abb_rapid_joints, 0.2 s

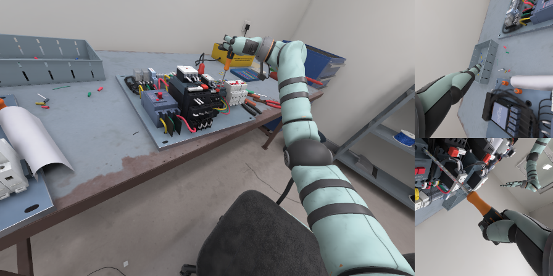R joints 95 57 3 51 126 -79 -115, 825 -343 240, 98 20 -3, -19 98 4, 0, tips 31 65 78, 16 34 54, 7 33 51. L joints 137 64 -63 81 122 -127 74, 675 211 234, -4 27 -96, -98 15 8, 24, tips 47 -87 63, 22 -121 81, 4 -126 89. Torso joints 12. Base. Head -28 15. Camera 345 -43 317, 61 -45 -65, -41 -88 24
T_ROB_R: MoveAbsJ [94.6,57.2,3.0,51.3,126.1,-78.6,-115.3], vmax, fine, tool0;
T_ROB_R: g_MoveTo 0.0;
T_ROB_R: Set_thumb [30.7,64.9,77.7];
T_ROB_R: Set_index [15.8,33.7,53.8];
T_ROB_R: Set_middle [7.0,33.0,51.3];
T_ROB_L: MoveAbsJ [136.9,64.3,-63.0,80.6,121.9,-127.4,73.6], vmax, fine, tool0;
T_ROB_L: g_MoveTo 23.7;
T_ROB_L: Set_thumb [46.9,-87.0,62.9];
T_ROB_L: Set_index [22.2,-120.6,81.2];
T_ROB_L: Set_middle [3.9,-126.1,89.2];
Set_torso [12.1];
Set_base [0.0,0.0,0.0];
Set_head [-28.1,15.0];

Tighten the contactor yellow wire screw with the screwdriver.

T_ROB_R: MoveAbsJ [84.1,61.9,-1.2,71.6,102.0,-53.3,-99.3], vmax, fine, tool0;
T_ROB_R: Set_thumb [28.1,69.4,72.9];
T_ROB_R: Set_index [16.2,37.5,47.2];
T_ROB_R: Set_middle [7.7,38.1,47.1];
T_ROB_L: MoveAbsJ [137.0,64.1,-63.0,80.1,121.8,-127.5,73.4], vmax, fine, tool0;
T_ROB_L: g_MoveTo 24.3;
T_ROB_L: Set_thumb [47.4,-87.1,62.8];
T_ROB_L: Set_index [22.1,-120.5,80.8];
T_ROB_L: Set_middle [3.7,-129.1,84.9];
Set_head [-28.0,15.1];
